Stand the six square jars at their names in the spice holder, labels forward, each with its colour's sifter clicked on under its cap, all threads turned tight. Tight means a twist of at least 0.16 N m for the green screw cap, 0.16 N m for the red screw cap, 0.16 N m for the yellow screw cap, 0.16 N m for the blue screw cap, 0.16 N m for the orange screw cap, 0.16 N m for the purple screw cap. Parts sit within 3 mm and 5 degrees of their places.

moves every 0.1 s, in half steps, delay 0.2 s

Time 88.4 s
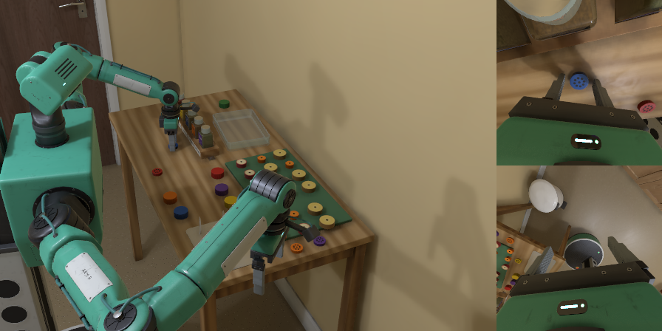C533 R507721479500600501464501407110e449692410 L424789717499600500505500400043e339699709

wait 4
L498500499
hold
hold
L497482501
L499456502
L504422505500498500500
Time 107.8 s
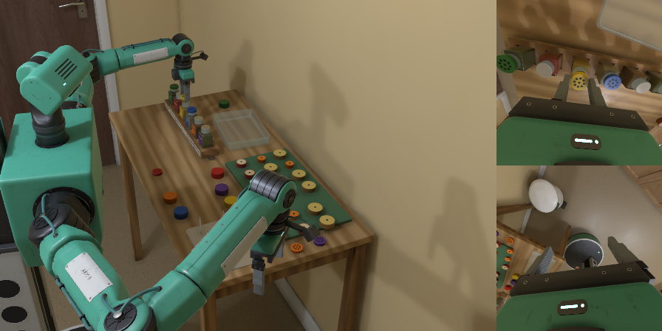C533 R507721479500600501464501407110e449692410 L433760760500600500542500409035e352709713

L498526499
L498526499
L497538498
L497540498
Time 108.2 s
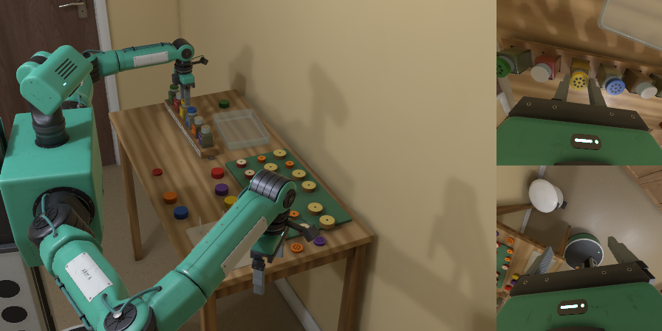C533 R507721478500600501464501407110e449692410 L433764760500600501542500409035e352709713

L497532498
L498506499
L498484499
L498478499
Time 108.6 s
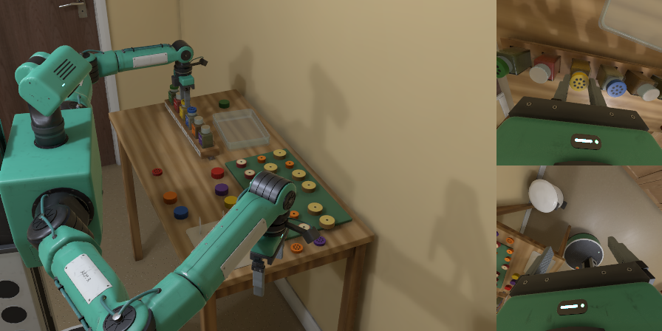C533 R507722478500600501464501407110e449692410 L433765760500600501543501410035e352710713

hold
hold
hold
hold
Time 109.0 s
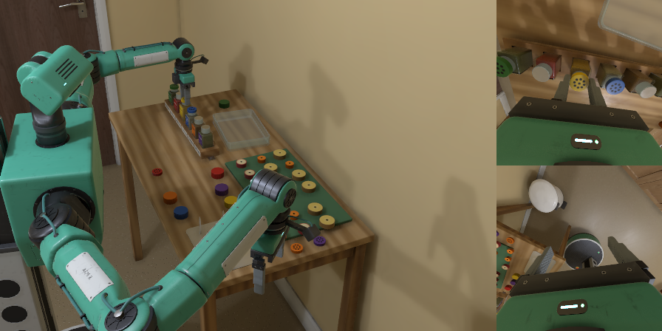C533 R507721479500600501464501407110e449692410 L433763760500600500542500409035e352709713

L497508498
L497518498500500500520
hold
L498500499
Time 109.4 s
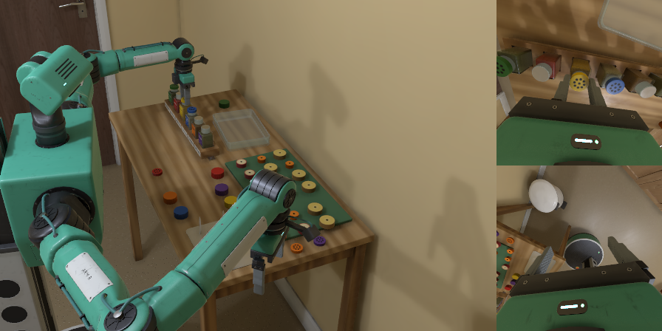C533 R507721479500600501464501407110e449692410 L432765760500600500542500409046e352709713

hold
hold
hold
L499476497
L502452489500504500508
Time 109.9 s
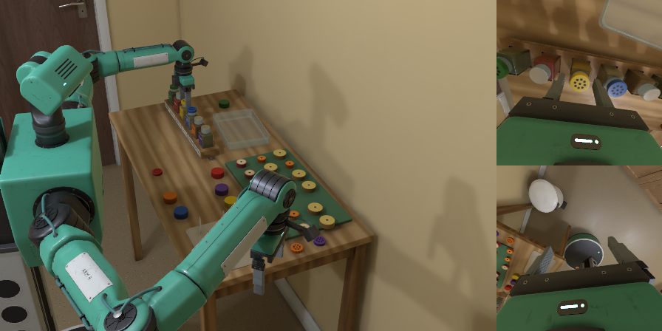C533 R507721479500600501464501407110e449692410 L432766760500600500542500409055e352709713

L514444451500514500500
L529448408500526500500
L539462384500534500500
L543480374500536500500
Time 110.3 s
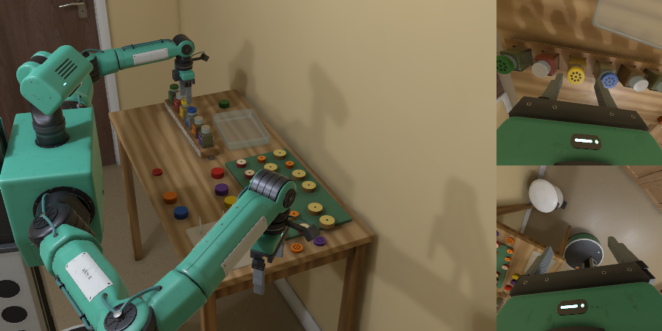C533 R507721479500600501464501407110e449692410 L435757753500600500535500406063e351708713

L545494371497536501500
L544498370497538501500
L545500368498538499500
L544500370498538499500
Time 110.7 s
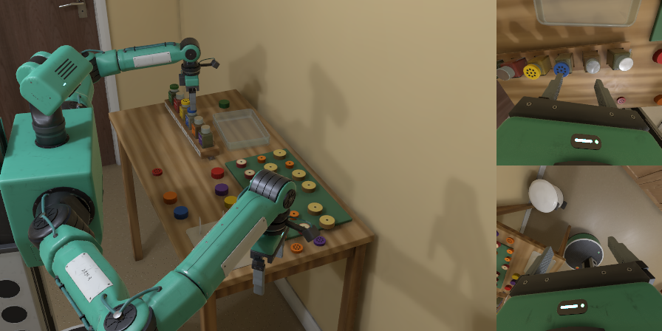C533 R508721479500600501464501407110e449692410 L447753722499600500505500400063e355710713

L544502370499538502500e564526503
L544504370500538500500e576528499
L544508370498538499500e584532495
L543510371497538501500e592532490
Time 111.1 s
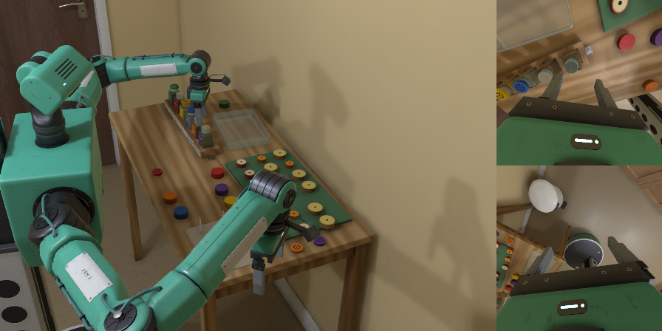C533 R507721479500600501464501407110e449692410 L456753697499600501480501402063e368716714

L544510373497536501500
L544514373498536499500
L543520374498538499500
L542524376498538499500
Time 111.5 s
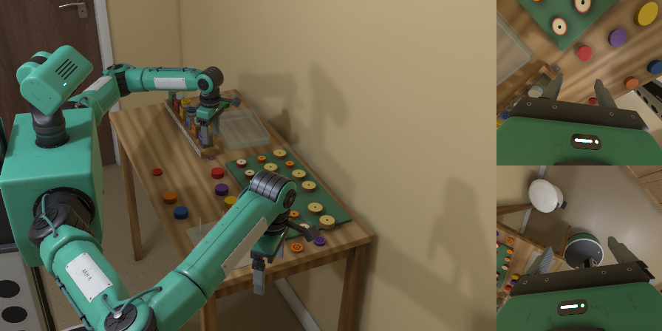C533 R508721479500600501464501407110e449692410 L466756669499600500453500412063e389723710

L541534378498536499500
L537544382500534500500e597534448
L531558402500528500500e573534454
L524566427498522499500e550536459
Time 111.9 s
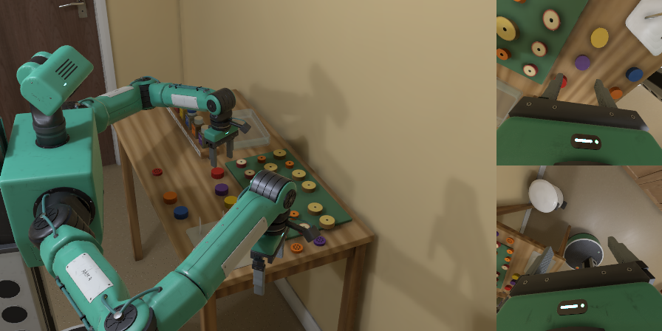C533 R508721479500600501464501407110e449692410 L476763642499600500430500429063e412731700

L511558459498512499500
L503540485
L499520497
hold
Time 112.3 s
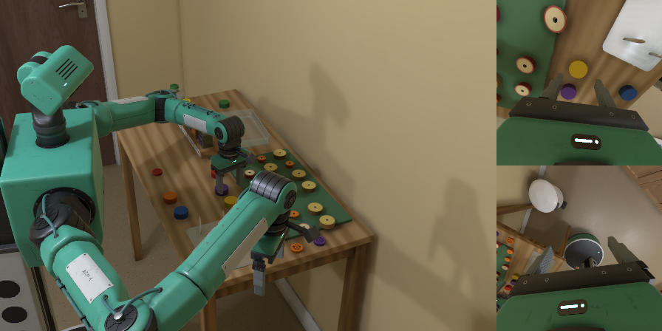C533 R508722478500600501464501407110e449692410 L481777628499600500421500439063e419737694

L499500502
L499498502500502500500
hold
hold
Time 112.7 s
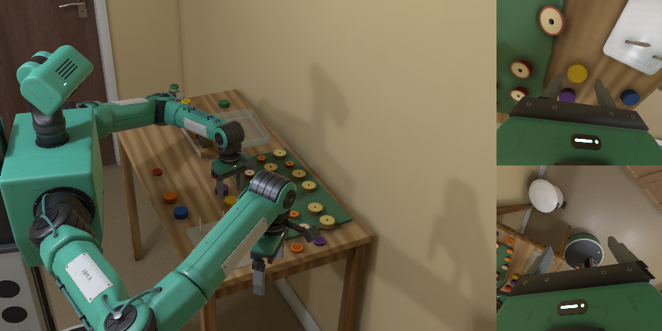C533 R508722478500600501464501407110e449692410 L482778628499600500421500439063e419738694

hold
hold
L496500502
hold
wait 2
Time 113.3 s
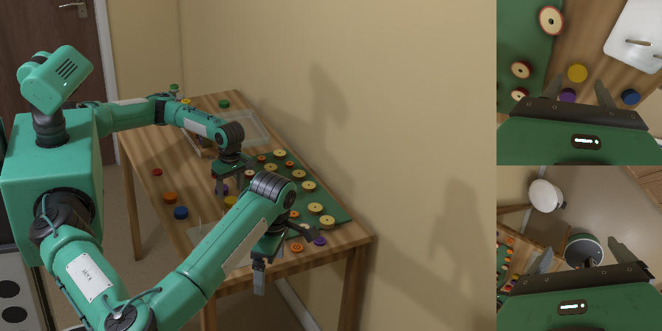C533 R508721478500600501464501407110e449692410 L481778628499600500420500440063e419738695

L499516504500504500500
L503534507500508500500
L501542506
L499540502
L497528501
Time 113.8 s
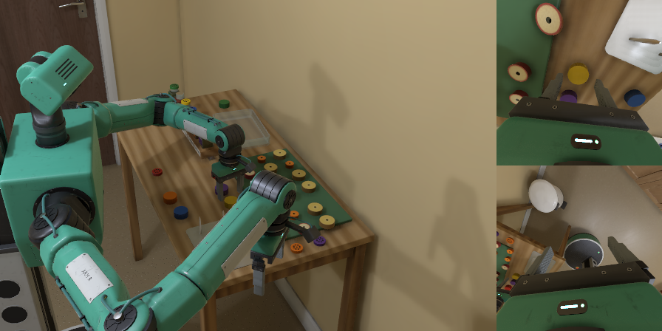C533 R508721478500600501464501407110e449692410 L482784629499600500418499443063e417740694

L498512499
hold
hold
L499498502498502499468
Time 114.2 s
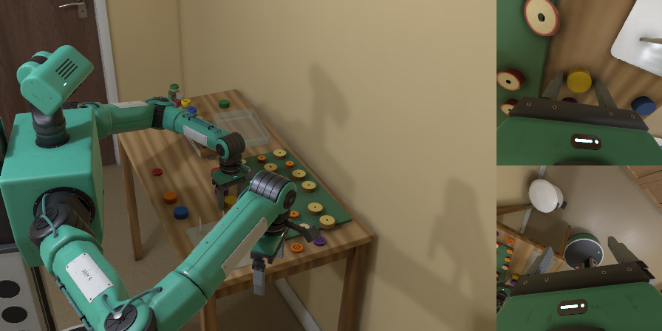C533 R508721478500600501464501407110e449692410 L482788629499600500418499443063e417742694

hold
L497498501500500500500
hold
hold
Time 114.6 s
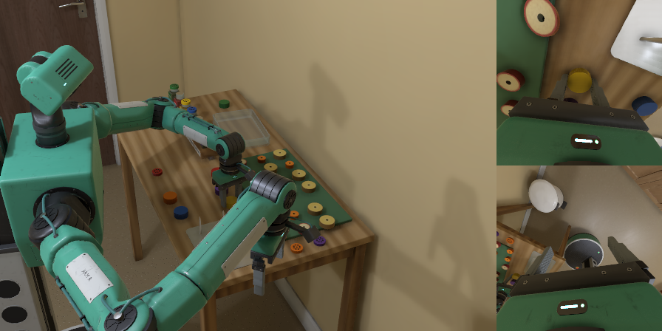C533 R508721478500600501464501407110e449692410 L482788629500600500418499443044e416742694

hold
L498478503500498500500
L496454509500492500500
L488426528500474500500
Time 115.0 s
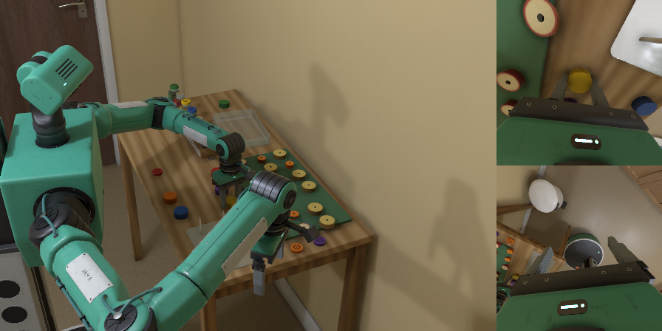C533 R508722478500600501464501407110e449692410 L482786629499600500418499443044e417741694

L479408551500454500500
L470408574500434500500
L464422591502418501500e438458544
L461440599502408501500e430458542
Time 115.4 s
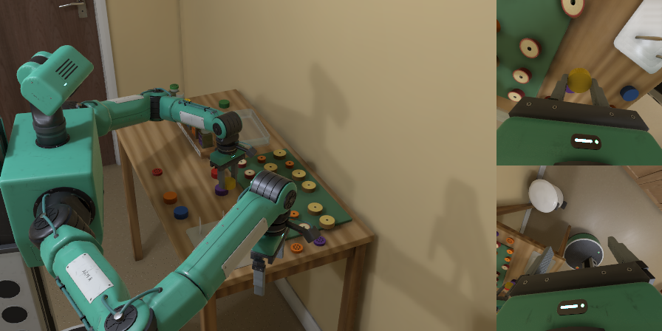C533 R508722478500600501464501407110e449692410 L478768639500600500442500419044e410734701

L459452601502406501500
L459462601500406500500
L459468601500406500500
L459474601502406501500
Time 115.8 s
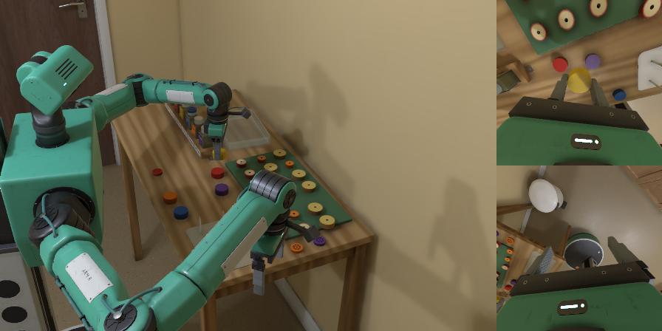C533 R508721479500600501464501407110e449692410 L469757662500600500510500400044e392725709

L459478601502404501500
L461480602500404500500
L459484601500406500500
L459486601502406501500
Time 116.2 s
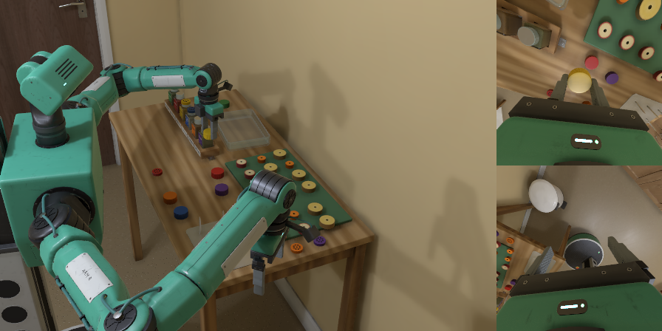C533 R507721479500600501464501407110e449692410 L460752684499600500574500432044e374719713

L459488601502406501500
L459490601503406499500
L459490601503406499500
L459490601500406500500
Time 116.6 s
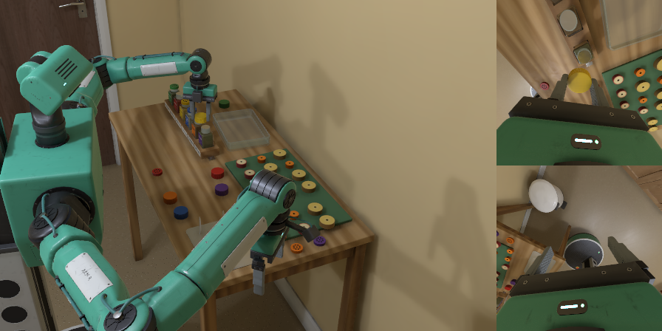C533 R507721479500600501464501407110e449692410 L451750707499600500600501499044e360713714

L461494599500406500500
L461496599503406499500
L459496601504406501500
L459496601502406501500
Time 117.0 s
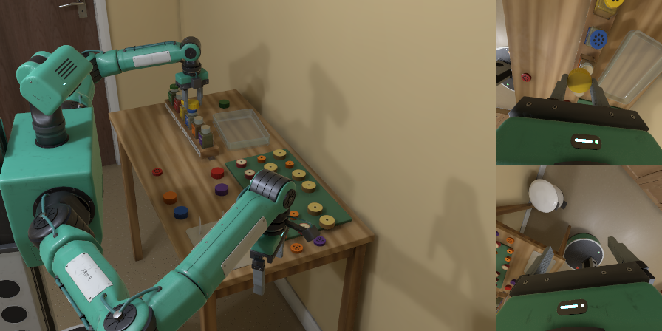C533 R507721479500600501464501407110e449692410 L442748729499600499575501566044e352708713

L461496599502406501500
L464498591503414499500
L468498578503426499500
L477496555503446499500
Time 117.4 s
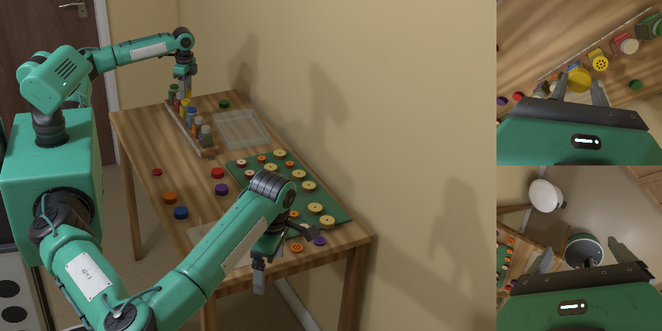C533 R507721479500600501464501407110e449692410 L433748751499600499515501599044e350707712

L488498531502468501500
L494498513502486501500
hold
hold
